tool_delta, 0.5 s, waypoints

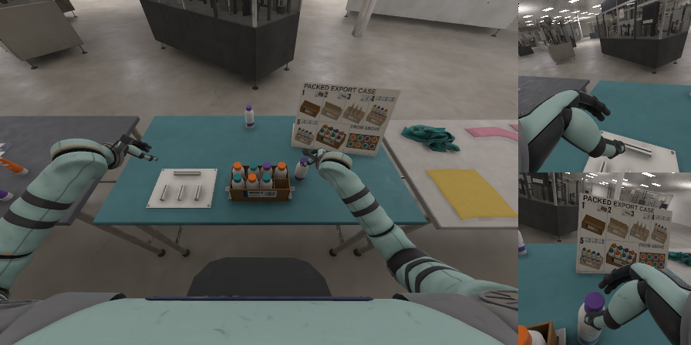R 187 515 439, -43 83 36, 64 0 77, 42, tips 13 12 105, 20 66 106, 5 67 106. L -348 408 378, 43 82 39, 67 0 -74, 44, tips 13 -11 105, 20 -67 105, 5 -68 105. Base. Head 0 53. Camera 650, 0 80 59, 100 0 0

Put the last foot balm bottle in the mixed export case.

R500500514500500500471t500510500i500489500m500488500 L500500500500500500501t500500500i500500500m500500500 B500500500
